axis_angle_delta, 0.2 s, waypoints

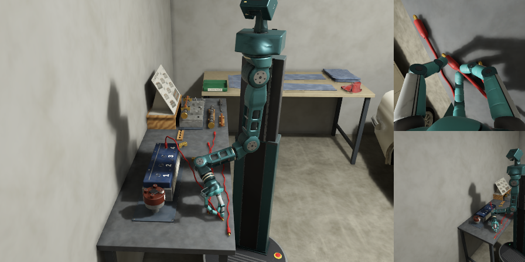R 322 -87 18, 24 31 -92, -57 -72 -39, 22, tips 0 -36 156, 9 5 149, -9 5 149. Base. Camera 1511 281 1069, -83 -33 -44, -36 93 -1

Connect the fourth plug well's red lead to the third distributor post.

position: 0.8 -1.2 2.9; rotation: -0.65 0.64 0.41 1.2; gripper: 2.3; thumb: 0.0 -0.4 -0.1; index: -1.7 -1.0 -1.2; middle: 1.7 -1.0 -1.1
base: 0.0 0.0 0.0
